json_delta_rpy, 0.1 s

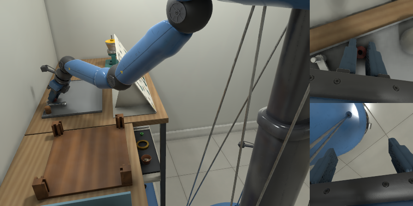R 143 -215 559, 10 0 -100, 76 -64 8, 94. L 663 621 878, 37 44 -82, 76 -65 0, 21. Base. Camera -483 523 1420, 82 -31 -49, -36 -93 -2

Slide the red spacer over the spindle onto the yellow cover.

{"left": {"position": {"x": 0.1, "y": 0.0, "z": 5.3}, "grip": 0.00}}
